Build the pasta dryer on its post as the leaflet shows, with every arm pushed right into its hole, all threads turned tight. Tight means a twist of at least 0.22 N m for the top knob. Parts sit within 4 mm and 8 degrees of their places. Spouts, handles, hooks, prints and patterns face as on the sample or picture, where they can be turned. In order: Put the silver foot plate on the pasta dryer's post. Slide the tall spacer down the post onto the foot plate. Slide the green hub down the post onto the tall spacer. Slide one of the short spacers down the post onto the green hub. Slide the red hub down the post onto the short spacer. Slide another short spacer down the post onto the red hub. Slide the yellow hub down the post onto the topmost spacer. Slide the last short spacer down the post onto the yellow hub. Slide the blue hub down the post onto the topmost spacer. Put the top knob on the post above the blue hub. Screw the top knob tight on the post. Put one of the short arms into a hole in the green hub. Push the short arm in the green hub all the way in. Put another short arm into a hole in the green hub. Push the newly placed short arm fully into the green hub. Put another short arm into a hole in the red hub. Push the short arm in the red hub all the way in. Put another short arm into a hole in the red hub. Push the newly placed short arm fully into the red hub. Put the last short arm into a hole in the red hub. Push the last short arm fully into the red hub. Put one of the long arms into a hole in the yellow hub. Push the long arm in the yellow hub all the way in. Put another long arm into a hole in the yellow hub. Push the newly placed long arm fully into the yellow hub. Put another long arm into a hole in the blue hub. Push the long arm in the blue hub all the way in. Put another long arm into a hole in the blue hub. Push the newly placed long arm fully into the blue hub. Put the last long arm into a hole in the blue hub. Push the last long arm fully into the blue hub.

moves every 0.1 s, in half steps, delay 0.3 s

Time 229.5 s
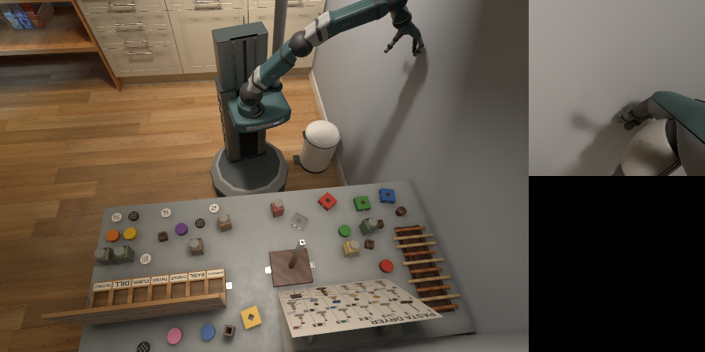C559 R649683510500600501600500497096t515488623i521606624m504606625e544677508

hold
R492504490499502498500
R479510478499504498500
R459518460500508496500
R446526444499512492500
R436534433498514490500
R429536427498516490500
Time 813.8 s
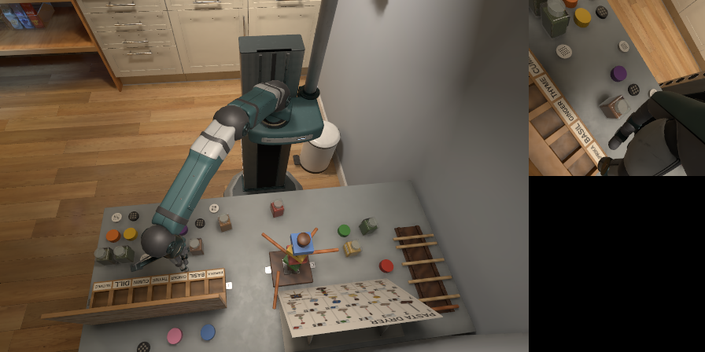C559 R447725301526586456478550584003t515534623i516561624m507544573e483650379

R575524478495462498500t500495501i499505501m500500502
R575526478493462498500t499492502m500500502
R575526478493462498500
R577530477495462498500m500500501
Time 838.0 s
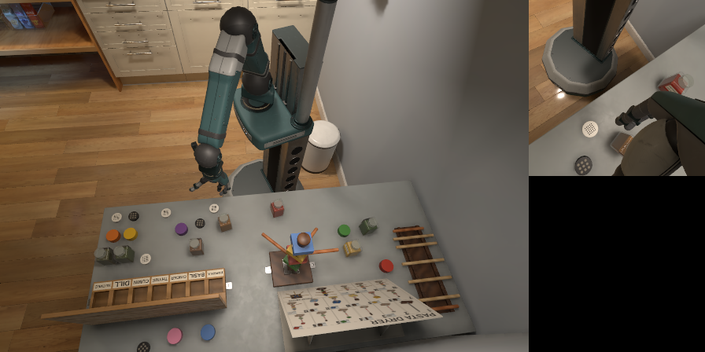C559 R453729370443581484577559525096t515488623i521601626m504606625e487614431

B500500452
B500500459
B500500464
R502500499 B500500471
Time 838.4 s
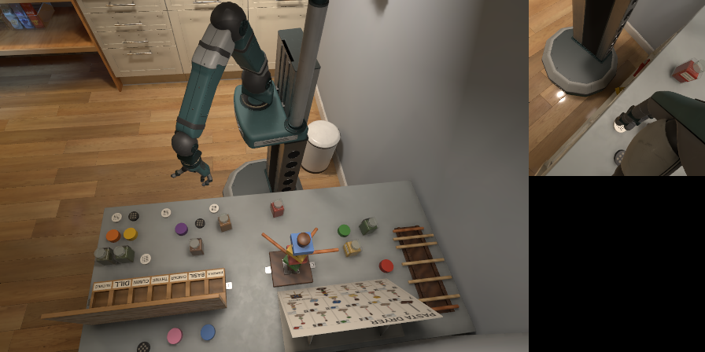C559 R437729382441581494580559512096t515488623i521601626m504606625e480614437

B500500478
B500500486
R502500499500498500500
B495500498
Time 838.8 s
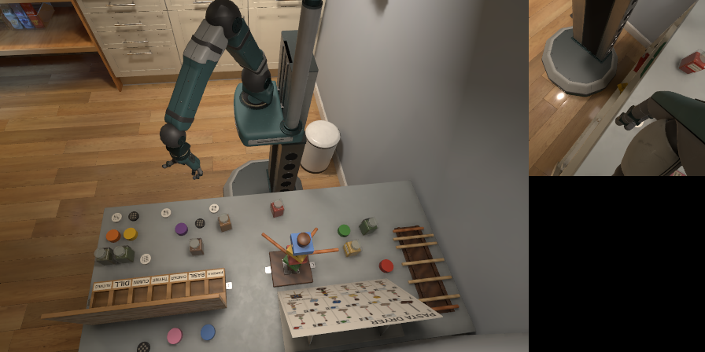C559 R428729389441581499581559504096t515488623i521601626m504606625e476614440

B484500500
B469500500
B455500501
B444500501
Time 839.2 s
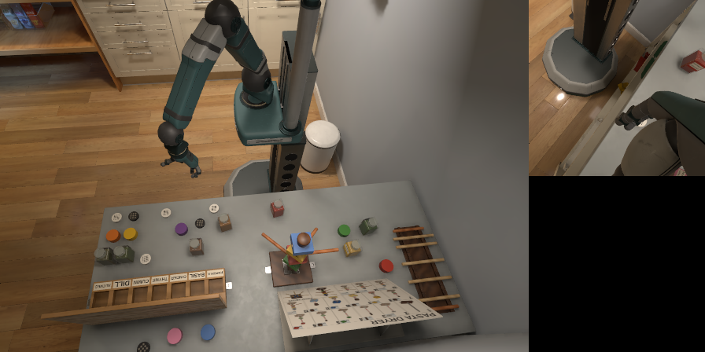C559 R428729391441581500581559504096t515487623i521601626m504606625e476614441

B438500500
B437500500
B439500500
B446500500
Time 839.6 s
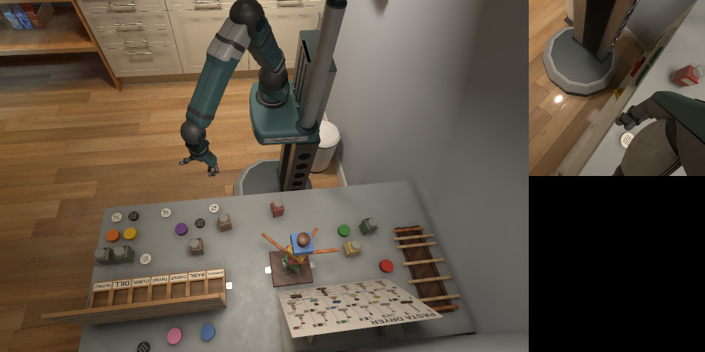C559 R447729393441581500581559504096t515487623i521601626m504606625e492614443

B457500500
B471500500
B485500500
B496500502
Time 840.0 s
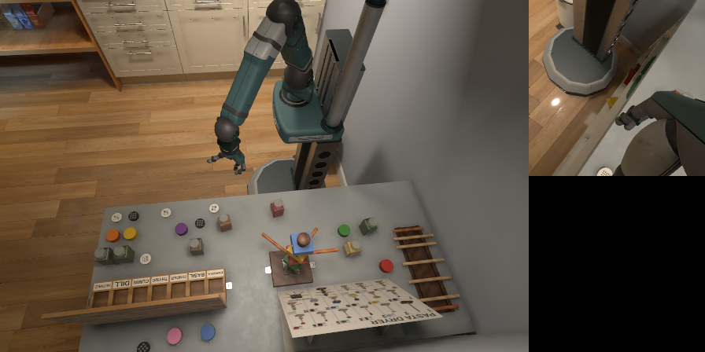C559 R471729395441581500581559504096t515487623i521601626m504606625e517614445

B501500508
B501500516
B500500524
B500500531
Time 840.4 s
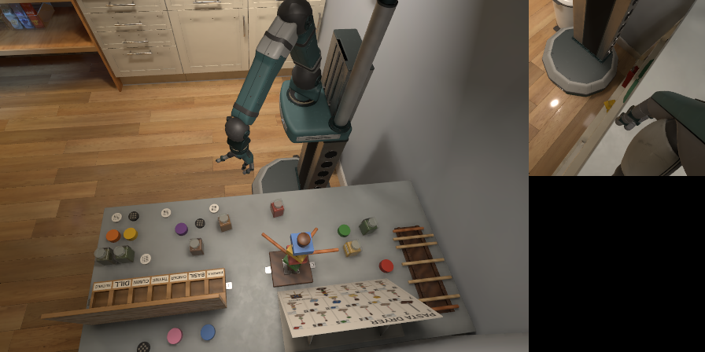C559 R477729395441581500581559504096t515487623i521601626m504606625e525614446

R502500499 B500500537
B500500544
B500500550
B500500556
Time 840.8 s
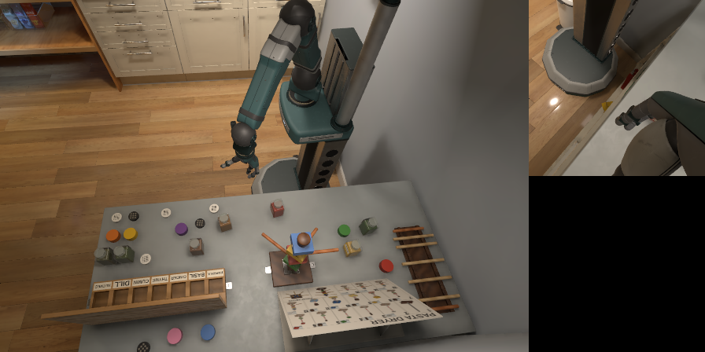C559 R483729389441581495580559510096t515487623i521601626m504606625e527614444

B500500561
B500500566
B500500571
R502500499 B500500575
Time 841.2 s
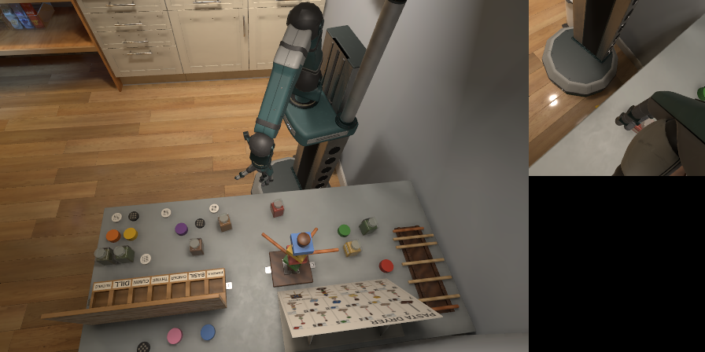C559 R497729378443581487578559521096t515487623i521601626m504606625e532614439

B500500579
B500500583
B500500586
B500500587
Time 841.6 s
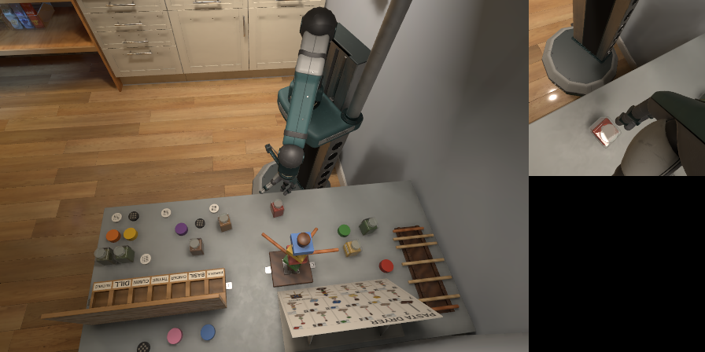C559 R519729367446581475572559537096t515487623i521601626m504606625e541614434

B500500588
B500500589
B500500590
B500500590
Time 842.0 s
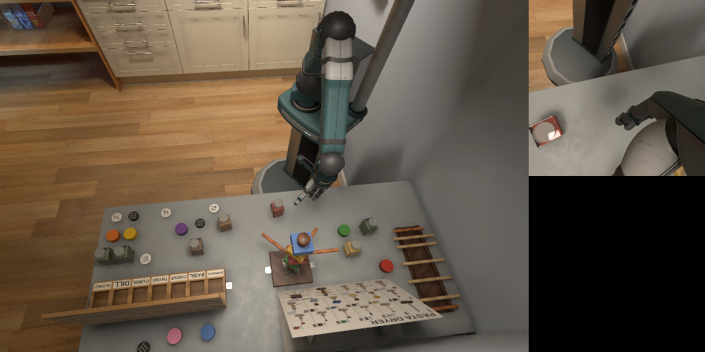C559 R548729360454581463561559553096t515487623i521601626m504606625e552614430

B500500589
B500500587
B500500585
B500500582
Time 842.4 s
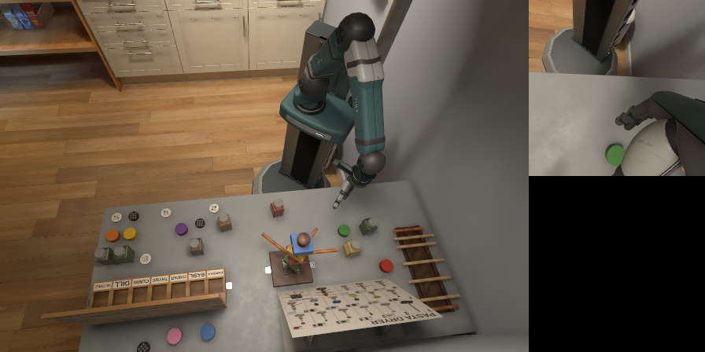C559 R579729360465581453545559567096t515487623i521601626m504606625e565614429

B500500579
B500500575
B500500571
B500500566
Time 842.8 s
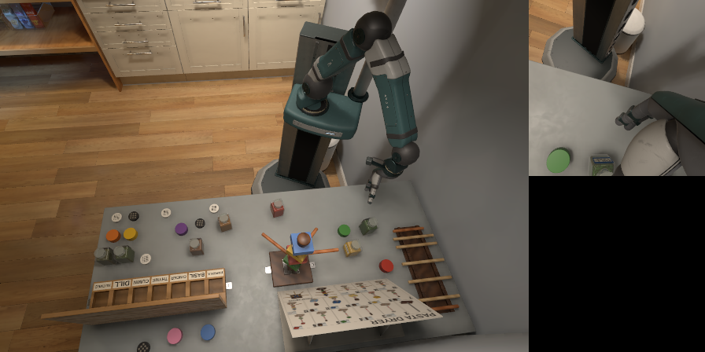C559 R607729367477581446528559576096t515487623i521601626m504606625e577614431

B500500560
B500500555
B500500549
R497498499 B500500543
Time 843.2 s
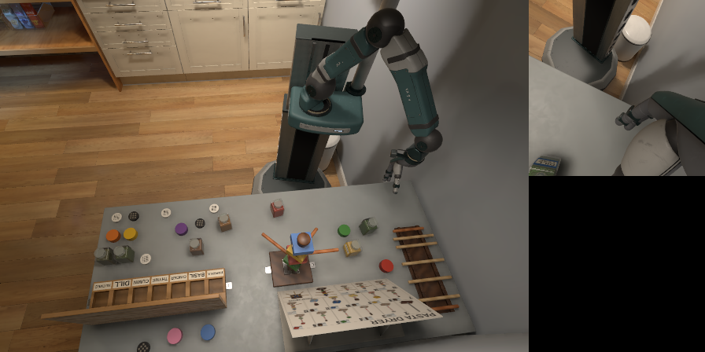C559 R628729378488581442512559580096t515487623i521601626m504606625e587614435

B500500535
B500500529
B500500522
B500500514
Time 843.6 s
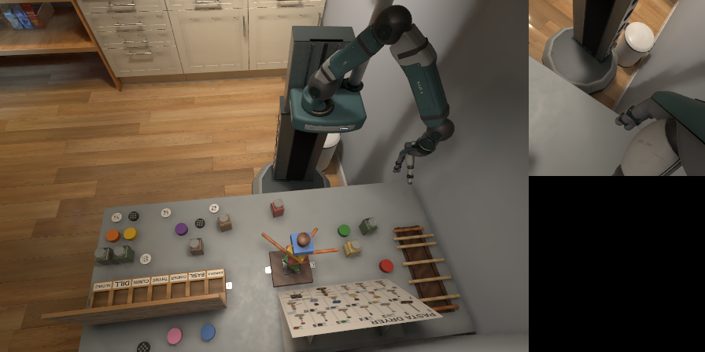C559 R641729388496581441501559581096t515487623i521601626m504606625e593614439

R499500498 B500500507
B506500502
B518500500
B530500499
